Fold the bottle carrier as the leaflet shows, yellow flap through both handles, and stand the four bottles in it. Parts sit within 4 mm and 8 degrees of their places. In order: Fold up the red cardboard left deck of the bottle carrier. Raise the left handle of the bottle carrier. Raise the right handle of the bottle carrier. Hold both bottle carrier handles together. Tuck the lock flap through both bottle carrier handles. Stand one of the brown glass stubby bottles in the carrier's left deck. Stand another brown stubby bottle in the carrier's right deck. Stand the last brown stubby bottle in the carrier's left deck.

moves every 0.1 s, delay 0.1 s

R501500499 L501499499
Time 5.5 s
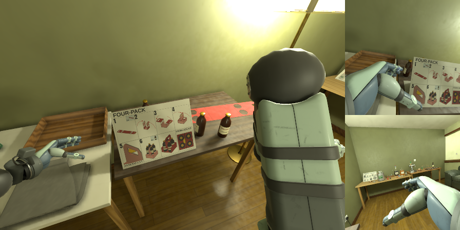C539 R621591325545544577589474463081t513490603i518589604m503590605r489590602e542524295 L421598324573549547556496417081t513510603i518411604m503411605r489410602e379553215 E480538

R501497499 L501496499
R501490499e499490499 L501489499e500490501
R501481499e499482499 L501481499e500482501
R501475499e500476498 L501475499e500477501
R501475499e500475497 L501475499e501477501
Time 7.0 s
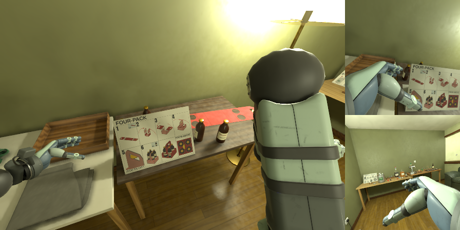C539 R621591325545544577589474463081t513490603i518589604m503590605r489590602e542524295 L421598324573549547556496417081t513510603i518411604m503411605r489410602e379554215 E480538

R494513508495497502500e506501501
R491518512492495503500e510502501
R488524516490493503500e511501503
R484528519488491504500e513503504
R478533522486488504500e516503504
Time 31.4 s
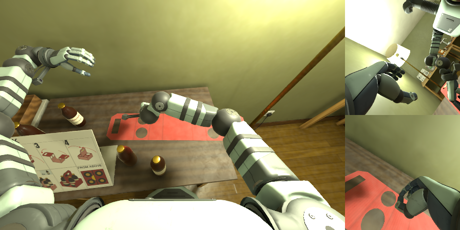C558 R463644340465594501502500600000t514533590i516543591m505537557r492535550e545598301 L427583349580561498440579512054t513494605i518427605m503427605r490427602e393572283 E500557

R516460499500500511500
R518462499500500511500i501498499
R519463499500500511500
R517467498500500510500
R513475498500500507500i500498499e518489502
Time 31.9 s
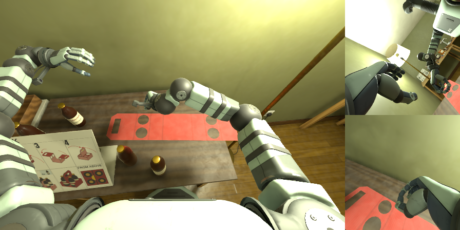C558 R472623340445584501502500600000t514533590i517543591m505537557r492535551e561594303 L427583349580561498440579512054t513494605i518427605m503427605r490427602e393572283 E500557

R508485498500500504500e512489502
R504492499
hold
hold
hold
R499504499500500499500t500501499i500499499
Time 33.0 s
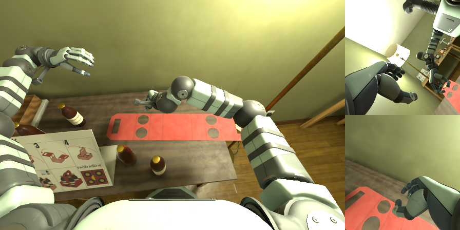C558 R471628340451587501502500600019t513518591i514562592m505537559r492534554e557591304 L427583349580561498440579512054t513494605i518427605m503427605r490427602e393572283 E500557

R490533499500500489500t500496500i500503500e472507497
R490533498500500489500e473506497
R489532499500500489500e471504496
R489532499500500489500e470504495
R489532499500500489500e469504493
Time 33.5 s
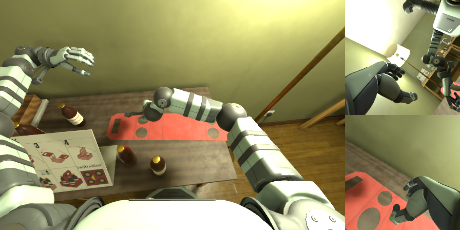C558 R465646340470595500502500600027t513512591i513567592m505537562r492534555e543594302 L427582349579561498440579512054t513494605i518427605m503427605r490427602e393572282 E500557

R489532499501500489500
R489532499501500489500
R490532499500500490500
R492528499500500492500
R495524499500500495500
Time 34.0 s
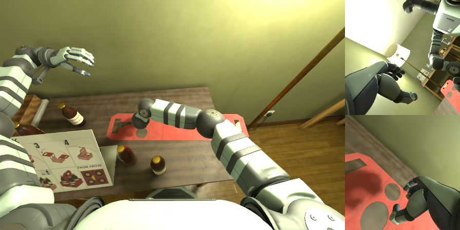C558 R460662340488599500502500600027t513512591i513567592m505537562r492534555e529596298 L427583349580561498440579512054t513494605i518427605m503427605r490427602e393572283 E500557

R499519499500500497500 L502499498
R501516499
R501514499
R501513498
R501510498
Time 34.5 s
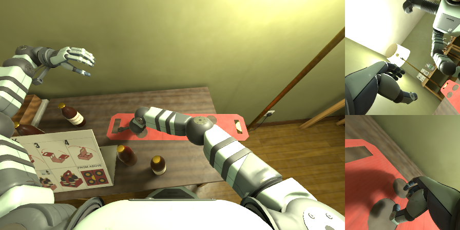C558 R459673340493600500502500600027t513512591i513567592m505537562r492534555e522599293 L427583349579561498440579512054t513494605i518427605m503427605r490427602e393572283 E500557

R501506499
hold
R501500499
hold
hold
hold
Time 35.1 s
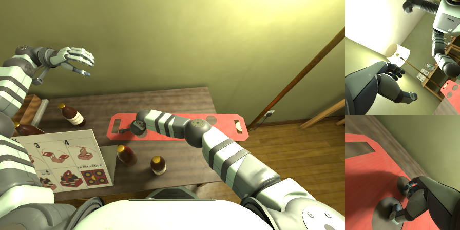C558 R459676340493600500502500600027t513512591i513567592m505537562r492534555e522600293 L427583349580561498440579512054t513494605i518427605m503427605r490427602e393572283 E500557

R502500498
hold
R501501499
hold
R501501498
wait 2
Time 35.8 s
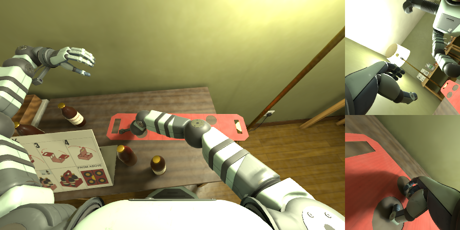C558 R458677340493600500502500600027t513512591i513567591m505537562r492534555e522600293 L427583349580561498440579512054t513494605i518427605m503427605r490427602e393572283 E500557

Ri499500500
R501502499
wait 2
R502501498i500499500
Rt501499500
Rt501501500i500498500
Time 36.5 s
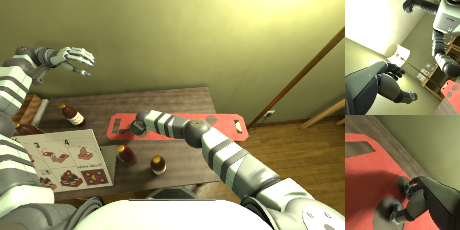C558 R458677340493600500502500600027t513512590i513567591m505537562r492534555e522600293 L427583350580561498440579512054t513494605i518427605m503427605r490427602e393572283 E500557

R502502499t501505500i501495500
hold
R502501499i501495500
Ri500495500
R501501499
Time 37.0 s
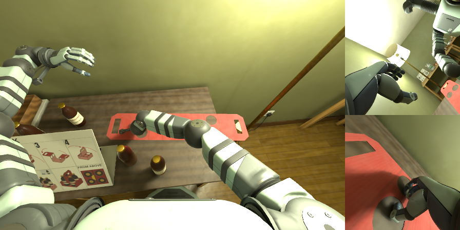C558 R458677340493600500502500600020t514516590i514561591m505537562r492534555e522600293 L427583350580561498440579512054t513494605i518427605m503427605r490427602e393572283 E500557

Rt500502501i500496501
Ri500496501
R502502498t501504500i501496500
R502502498t501504500i501495500
Rt501504500i501495500
